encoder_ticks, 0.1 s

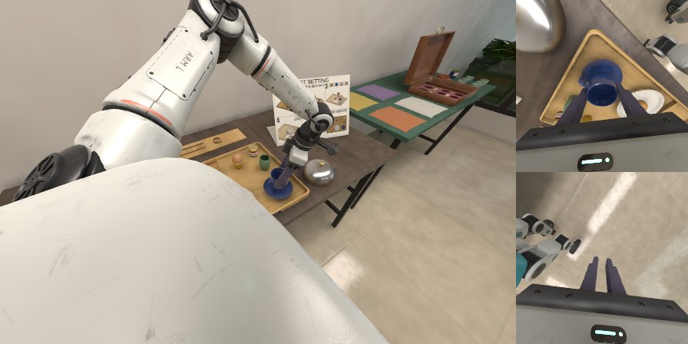R joints 79 96 -70 132 -83 97 10, 289 -391 1009, 0 0 -100, 44 -90 0, 18. L joints -61 142 29 93 -68 68 -13, 433 368 899, -21 23 -95, -75 -66 0, 69. Torso joints 398. Base. Head 54 46. Camera 117 66 1368, 41 57 -72, 81 -58 0
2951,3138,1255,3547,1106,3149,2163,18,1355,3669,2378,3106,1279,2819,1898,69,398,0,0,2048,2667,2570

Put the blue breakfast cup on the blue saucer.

2951,3138,1255,3547,1106,3149,2163,18,1356,3669,2377,3108,1278,2818,1900,63,398,0,0,2048,2667,2570
